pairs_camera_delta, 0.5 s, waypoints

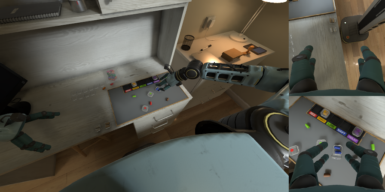R 109 -79 621, -52 18 83, 53 -69 49, 43, tips 19 -29 131, 19 30 131, -19 29 131, -19 -30 131. L -382 138 385, 41 41 81, 21 82 -53, 112, tips 19 66 131, 19 -66 131, -19 -66 131, -19 66 131. Base. Head -22 57. Camera 563, 0 -54 -84

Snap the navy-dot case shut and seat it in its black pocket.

R: position x=+5 y=+9 z=+0 rotation rx=+4.2 ry=+3.7 rz=+9.8 grip=-1 thumb thumb_x=+0 thumb_y=+0 thumb_z=+0 middle middle_x=+0 middle_y=+0 middle_z=+0 ring ring_x=+0 ring_y=+0 ring_z=+0 | L: position x=-1 y=+0 z=+0 | base forward=+0 left=+0 turn_left=+0.0
